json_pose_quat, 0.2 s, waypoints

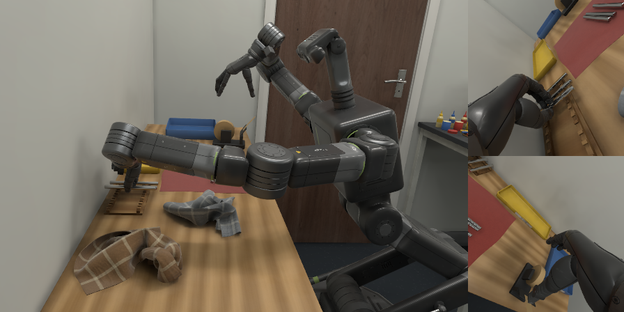R 413 -225 1023, 0 -18 -98, 100 0 0, 96, tips 15 -12 123, 21 106 124, 4 106 125, -13 107 122, -28 104 102. L 714 164 835, 20 -26 -94, 5 97 -25, 5, tips 15 -38 124, 24 -58 126, 6 -58 125, -10 -41 57, -21 -40 52. Base. Camera 539 1079 1231, -10 -94 -32, -100 8 6
{"right": {"position": [0.413, -0.225, 1.023], "rotation": [0.063, 0.704, 0.704, -0.061], "gripper": 0.096, "thumb": [0.015, -0.012, 0.123], "index": [0.021, 0.106, 0.124], "middle": [0.004, 0.106, 0.125], "ring": [-0.013, 0.107, 0.122], "little": [-0.028, 0.104, 0.102]}, "left": {"position": [0.714, 0.164, 0.835], "rotation": [0.105, 0.013, 0.986, -0.129], "gripper": 0.005, "thumb": [0.015, -0.038, 0.124], "index": [0.024, -0.058, 0.126], "middle": [0.006, -0.058, 0.125], "ring": [-0.010, -0.041, 0.057], "little": [-0.021, -0.040, 0.052]}, "base": [0.000, 0.000, 0.000]}

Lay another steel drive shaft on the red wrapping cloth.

{"right": {"rotation": [0.059, 0.704, 0.705, -0.057]}, "left": {"position": [0.706, 0.158, 0.857], "rotation": [0.103, 0.010, 0.986, -0.130], "gripper": 0.000, "thumb": [0.017, -0.054, 0.118], "index": [0.022, -0.050, 0.123], "middle": [0.006, -0.051, 0.122], "little": [-0.021, -0.041, 0.051]}}
